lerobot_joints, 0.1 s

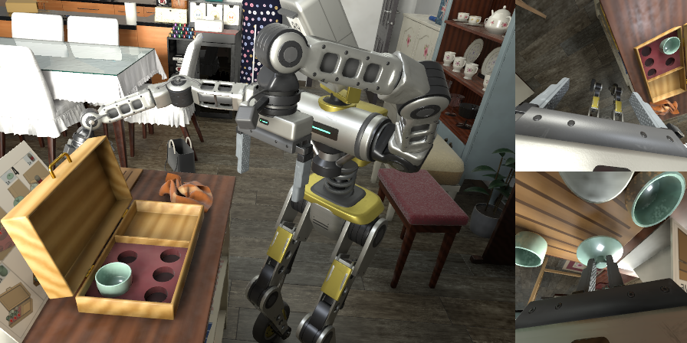R joints 93 62 -118 44 -61 49 -20, 550 -602 78, 43 -4 -90, 9 100 0, 20. L joints 137 15 -128 52 -42 102 -153, 513 168 411, 0 0 -100, 0 -100 0, 110. Torso joints 386. Base. Camera 941 513 726, -66 -57 -48, -68 73 6
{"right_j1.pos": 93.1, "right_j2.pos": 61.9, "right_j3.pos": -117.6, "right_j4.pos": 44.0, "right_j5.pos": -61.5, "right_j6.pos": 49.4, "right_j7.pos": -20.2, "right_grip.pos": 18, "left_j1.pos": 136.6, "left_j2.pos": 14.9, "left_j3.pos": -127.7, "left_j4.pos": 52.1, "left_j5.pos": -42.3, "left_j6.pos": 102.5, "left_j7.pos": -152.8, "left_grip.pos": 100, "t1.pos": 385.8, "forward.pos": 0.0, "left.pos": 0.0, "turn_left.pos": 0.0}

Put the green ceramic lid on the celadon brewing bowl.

{"right_j1.pos": 102.5, "right_j2.pos": 67.1, "right_j3.pos": -118.6, "right_j4.pos": 52.8, "right_j5.pos": -67.8, "right_j6.pos": 54.6, "right_j7.pos": -17.5, "right_grip.pos": 12, "left_j1.pos": 136.7, "left_j2.pos": 14.9, "left_j3.pos": -127.7, "left_j4.pos": 52.2, "left_j5.pos": -42.3, "left_j6.pos": 102.5, "left_j7.pos": -152.7, "left_grip.pos": 100, "t1.pos": 385.8, "forward.pos": -0.1, "left.pos": 0.0, "turn_left.pos": 0.0}
